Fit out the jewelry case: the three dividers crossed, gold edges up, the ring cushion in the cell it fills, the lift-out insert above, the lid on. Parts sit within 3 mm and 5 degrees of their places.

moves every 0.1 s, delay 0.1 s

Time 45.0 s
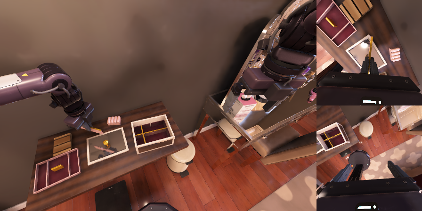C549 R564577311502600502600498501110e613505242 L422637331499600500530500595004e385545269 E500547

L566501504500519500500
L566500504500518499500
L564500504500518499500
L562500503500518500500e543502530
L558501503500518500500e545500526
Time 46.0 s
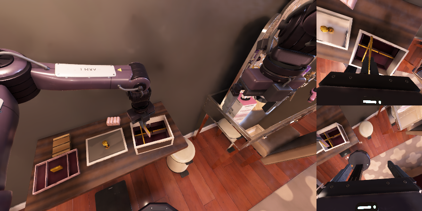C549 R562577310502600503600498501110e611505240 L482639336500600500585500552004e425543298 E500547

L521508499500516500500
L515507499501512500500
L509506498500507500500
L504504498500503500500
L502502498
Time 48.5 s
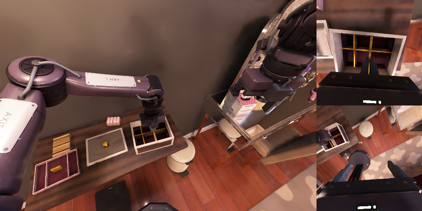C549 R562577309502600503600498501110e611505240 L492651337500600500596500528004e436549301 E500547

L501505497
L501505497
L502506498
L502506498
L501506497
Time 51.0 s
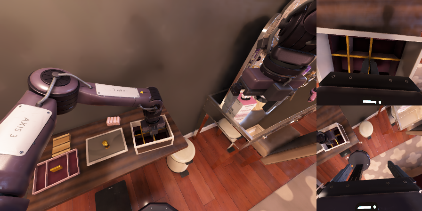C549 R562577309502600503600498501110e611504240 L492665337500600500596500527004e439556302 E500547

hold
L501501497500500500540
L501501497500500500540
L501501497500500500540
L501501497500500500540
L501501497500500501540
L501501497500500501536
hold
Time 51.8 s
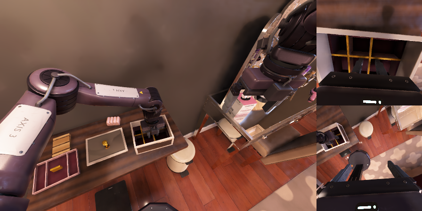C549 R562577309502600503600498501110e611504240 L492665336500600500596500527043e439556302 E500547

L501500498
hold
hold
L501498497
L501494497
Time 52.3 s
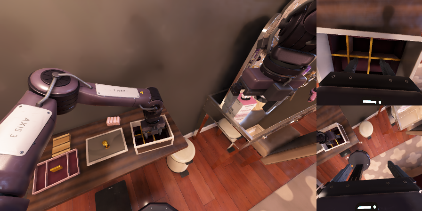C549 R562577309502600503600498501110e611504240 L492665337500600500596500527064e439556302 E500547

L501487497
L501478497
L501469498
L501463498
L500465498499498500500
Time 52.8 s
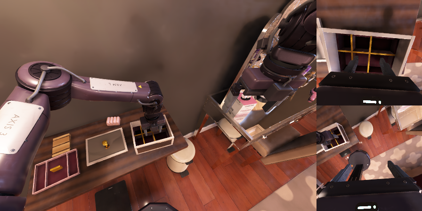C549 R562577309502600503600498501110e611504240 L492656337500600500596500527064e436550301 E500547

L499472498499496500500
L494481500500491501500
L489490502501485501500
L485496505501482500500
L479500507501480501500e487504498
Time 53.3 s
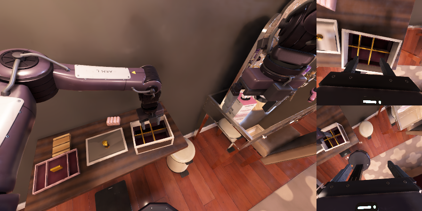C549 R562577310502600503600498501110e611504240 L489642338500600501592500540064e431544300 E500547

L473503509501479501500
L468504511502480501500
L463507512502480501500
L458510515503479501500
L454512517503479500500
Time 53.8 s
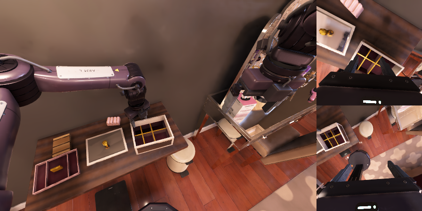C549 R562577309502600503600498501110e611505240 L473643345498600504570498571064e421545297 E500547

L452514517503480500500
L454514516504480500500
L459514514504480500500
L464514512503480500500e498515500
L470514511502479500500e504515504
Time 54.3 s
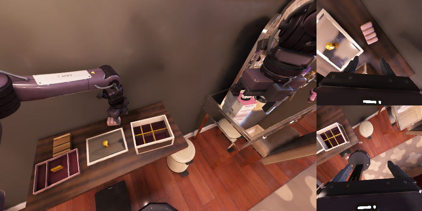C549 R563577310502600503600498501110e612505241 L448651355496599510537493592064e409551292 E500547

L475513508502479499500
L480514506502480499500
L485513503502483499500
L490511501502486499500
L495508499501491499500
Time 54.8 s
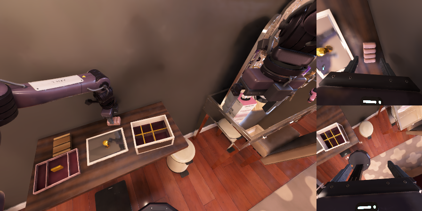C549 R563577310502600502600498501110e612505241 L434658361494599512501488599064e406556291 E500547

L499505497
L501503496500499500500
L501502496
hold
hold
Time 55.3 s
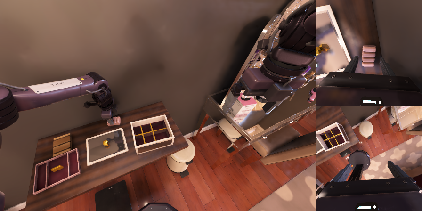C549 R563577310502600503600498501110e612505241 L432660362495599513493487599064e405558290 E500547

L502502497
L502504496
L501506496
L501508496
L501509496
L501509496
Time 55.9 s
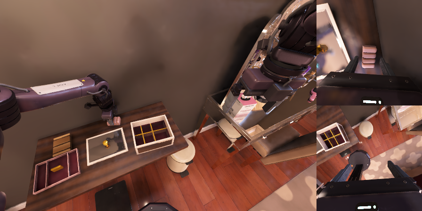C549 R563577310502600503600498501110e612505241 L432663362494599513493487599064e406559291 E500547

L501507496
L502504496499500500500
L502502495498500500500
L503501492497500499500
L503501491496500498500
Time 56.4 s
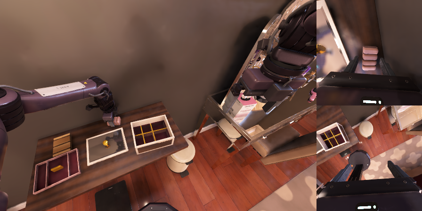C549 R563577310502600503600498501110e612505241 L433666362495599512493488599064e407561291 E500547

L503501491496500498500
L504501492497501499500
hold
hold
L504500494
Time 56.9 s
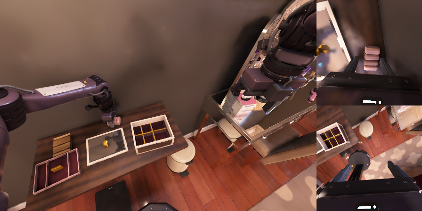C549 R563577310502600503600498501110e612505241 L433666361497600507493492599064e407561291 E500547

hold
L503500494
hold
L503501494
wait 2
L503501494499500500460
L503501494499500500460
L504501494499501500460
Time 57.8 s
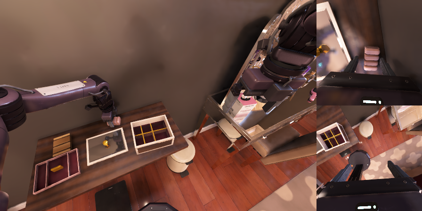C549 R563577310502600503600498501110e612505241 L432666361497600507492493599064e407561291 E500547

hold
hold
L504501493499500500460
L504501493499500500460
L504501494499501500490
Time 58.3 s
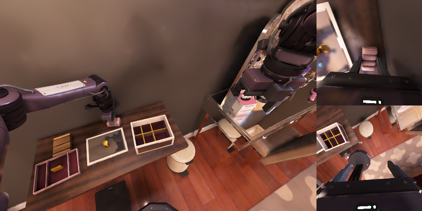C549 R563577310502600503600498501110e612505241 L432666361497600507492493599044e407561292 E500547

L504499494500501500490
L504495494500501500490
L506486494499500500500
L509477494499499500500
L513469493500498500500
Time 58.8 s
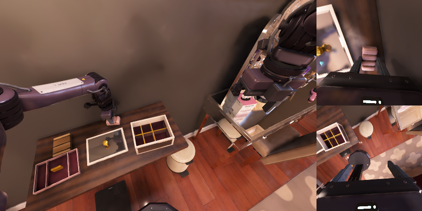C549 R563577310502600503600498501110e612505240 L433661361497600507491492599044e407559291 E500547

L519462491500498500500e511486507
L526459491500498500500
L531461491500498501500
L536469491500497501500e523488512
L541477491501497501500e528483513
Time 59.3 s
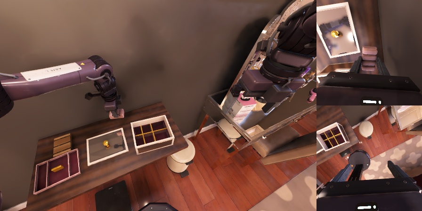C549 R563578310502600503600498501110e612505241 L444641359496599509487490599044e407550291 E500547

L545486490502497501500e531488514
L551494489502497501500e533498515
L554499488502497500500e533506515
L555501487502497500500e538502514
L552502487502497500500e539502512
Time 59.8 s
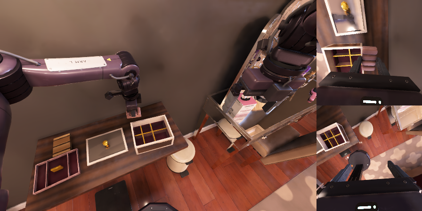C549 R563577310502600502600498501110e611505240 L470635354494599513482486597044e420542296 E500547

L547502489502497500500
L541504490502497500500
L535507491502497500500
L529509491501497500500
L524509493501497500500
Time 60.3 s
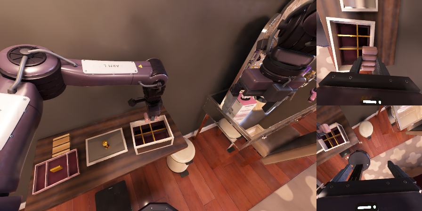C549 R562577309502600503600498501110e610505240 L492637349493598516476483596044e437542300 E500547

L519508494501498500500
L514507495501498500500
L509506495
L504504496
L502502497
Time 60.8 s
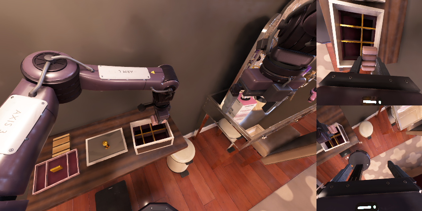C549 R562577309502600503600498501110e610505240 L499641348492598517473481594044e445546301 E500547

hold
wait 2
L501501498
L500502498
L500504498
L501505498
